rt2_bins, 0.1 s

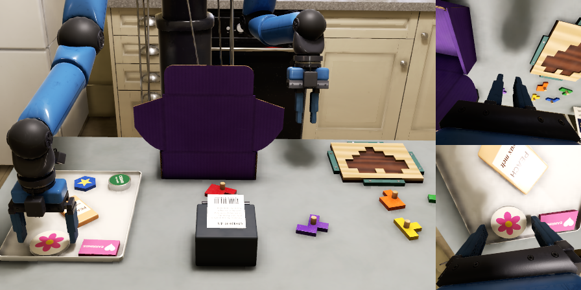R 594 -369 32, -1 0 -100, 18 98 0, 94. L 373 238 141, 34 -6 -94, 17 99 0, 24. Base. Camera 1508 -187 737, -86 16 -49, 17 98 1

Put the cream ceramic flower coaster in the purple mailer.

0 128 128 124 128 128 128 0 128 128 128 128 128 128 190 128 128 128
